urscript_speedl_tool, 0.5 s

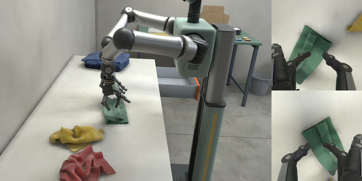R -129 737 1602, 12 99 1, 95 -11 -28, 31, tips 0 -26 145, 23 100 131, 0 24 146, -23 102 129. L -97 735 1396, 11 99 3, -82 11 -57, 31, tips 0 25 145, 23 -99 133, 0 -24 147, -23 -103 129. Base. Camera 1625, 2 41 91, 100 -5 0

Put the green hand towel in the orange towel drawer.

speedl(in_tool([-0.044, -0.045, 0.035, -0.11, 0.04, -0.61]), a=5) # right
rq_move(191) # right
set_thumb([0.000, 0.000, 0.000]) # right
set_index([0.000, 0.000, 0.000]) # right
set_middle([0.000, 0.000, 0.000]) # right
set_ring([0.000, 0.000, 0.000]) # right
speedl(in_tool([-0.046, 0.045, 0.035, 0.11, 0.05, 0.62]), a=5) # left
rq_move(190) # left
set_thumb([0.000, 0.000, 0.000]) # left
set_index([0.000, 0.002, 0.001]) # left
set_middle([0.000, 0.000, 0.000]) # left
set_ring([0.000, 0.000, 0.000]) # left
set_base([0.000, 0.000, 0.000])
